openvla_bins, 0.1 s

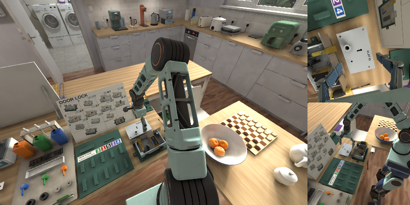R -93 151 870, -1 73 69, -48 -60 64, 121. Base. Camera 771, 0 -73 -69

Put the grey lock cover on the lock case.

128 130 130 128 128 128 224 128 128 128
